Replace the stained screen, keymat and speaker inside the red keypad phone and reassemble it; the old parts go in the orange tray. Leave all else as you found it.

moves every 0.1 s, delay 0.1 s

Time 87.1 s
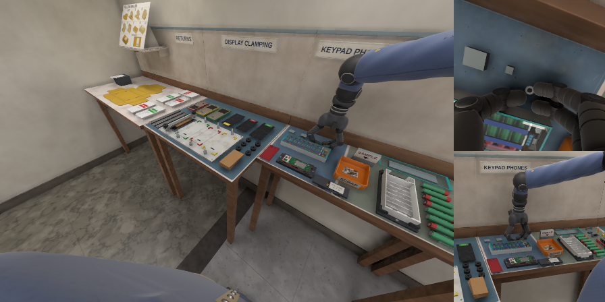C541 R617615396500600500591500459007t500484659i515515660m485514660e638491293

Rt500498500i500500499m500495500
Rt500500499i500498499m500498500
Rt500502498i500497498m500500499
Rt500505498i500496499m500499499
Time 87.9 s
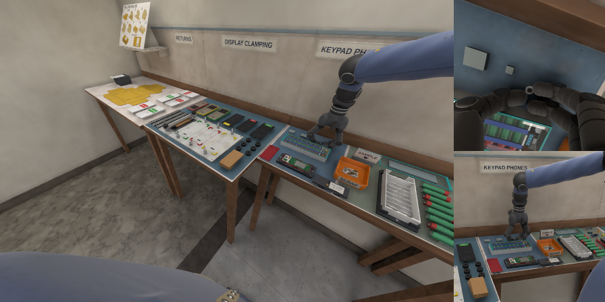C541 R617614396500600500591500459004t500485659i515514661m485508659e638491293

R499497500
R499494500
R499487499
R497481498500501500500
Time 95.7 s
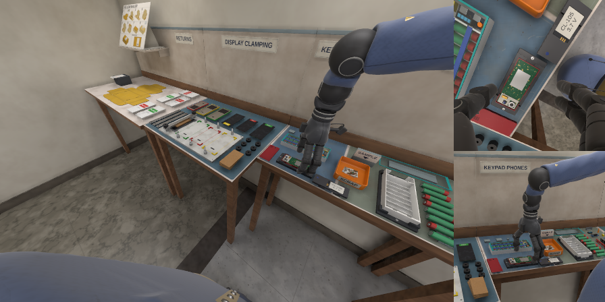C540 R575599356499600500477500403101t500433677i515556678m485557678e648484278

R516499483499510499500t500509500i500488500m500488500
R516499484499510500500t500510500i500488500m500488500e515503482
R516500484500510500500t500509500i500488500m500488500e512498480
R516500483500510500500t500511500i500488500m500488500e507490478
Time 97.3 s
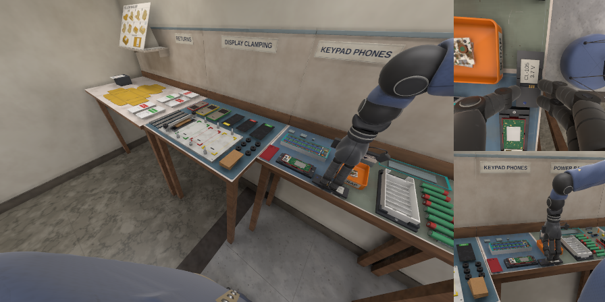C540 R595605337499600500436499423027t500474676i515524677m485523677e661485258

R499503501
R499505500
R499506499
R499505499
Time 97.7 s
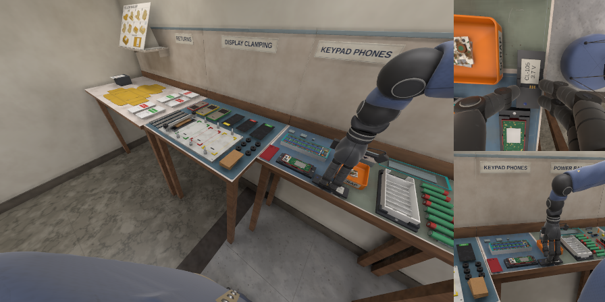C540 R595606338499600499436499423031t500472677i515525678m485526678e662486259

hold
hold
Rt500504500i500497501m500496500
Rt500505500i500496500m500495500
hold
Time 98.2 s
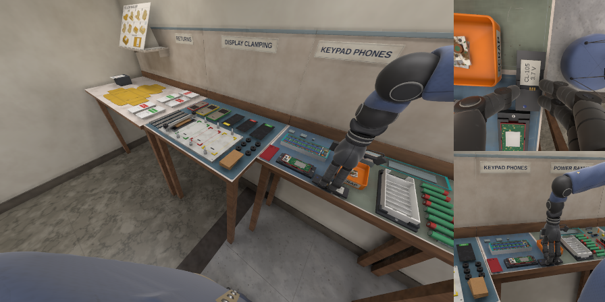C540 R595608337499600499436499423030t500473677i515525678m485526678e662487260

Rt500505500i500495500m500499500
Rt500505500i500499500
Rt500501500m500499500
Rt500508497i500493498m500492498
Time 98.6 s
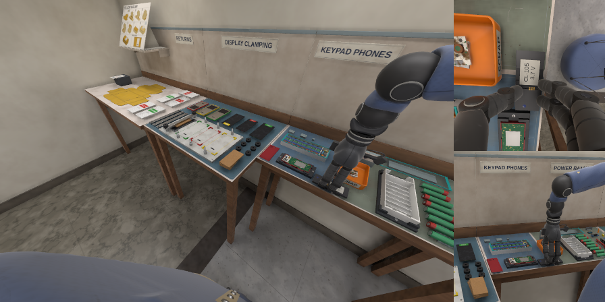C540 R595608337499600500436499423024t500478677i515524679m485524678e662487260

Rt500517493i500485495m500485495
Rt500523489i500480492m500480492
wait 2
R499497500
R498494500i500481493
R498488501
R496482503e495490498
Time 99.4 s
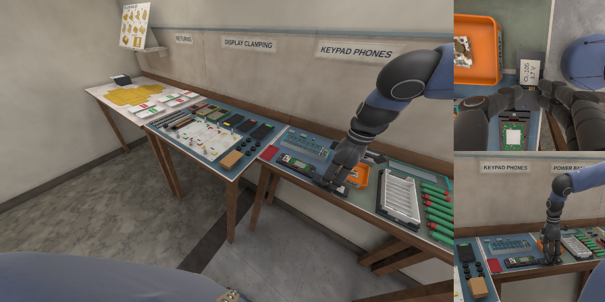C540 R595606337499600499436499423024t500478676i515524678m485524678e662487259

R490478510e489487505
R483479518e484488514
R476486527
R471493533
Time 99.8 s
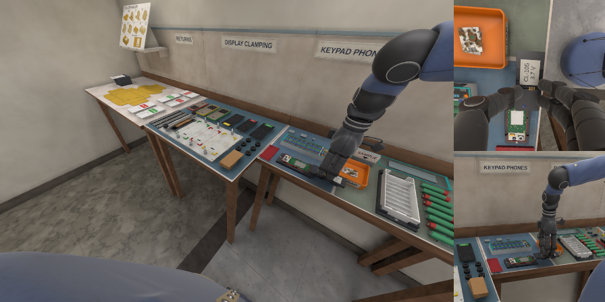C540 R590598343499600499436499423024t500478676i515524678m485524678e657481262

R468497535
R469499534500499499500e473500536
R472502530e475501532
R476505525e481505527
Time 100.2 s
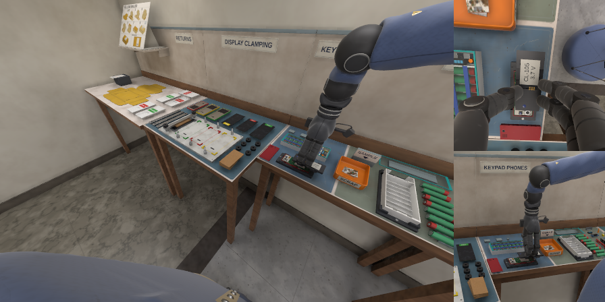C541 R578597358500600499437499423024t500478676i515524678m485524678e646480277

R484507517e490508519
R492508509e497508511
R496505502t500518492i500499500m500475491e500505504
hold
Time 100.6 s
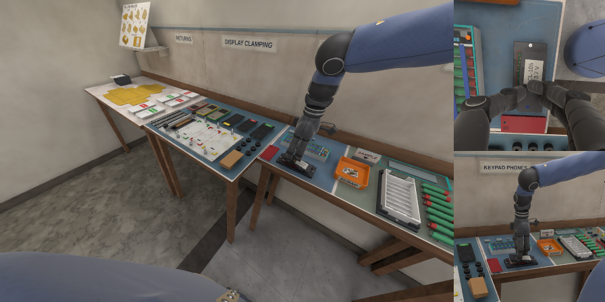C541 R573601364500600499437499423011t500483674i515505672m485529680e640482285

R498499500
hold
hold
hold
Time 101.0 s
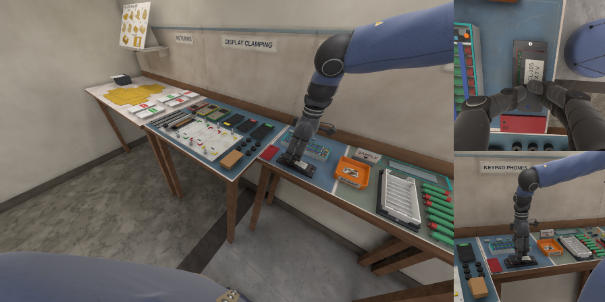C541 R572601364500600499437499423011t500484674i515505672m485529680e640482286

R500501500500499500500
R500503500500498500500
R500504500500498500500
R499503500
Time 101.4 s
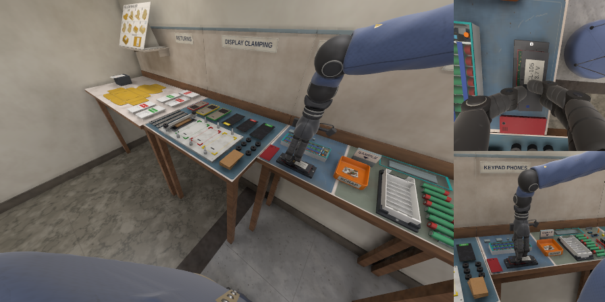C540 R573602364500600499438499422011t500484674i515505672m485530680e640483286

R499503499
R499505499
hold
hold
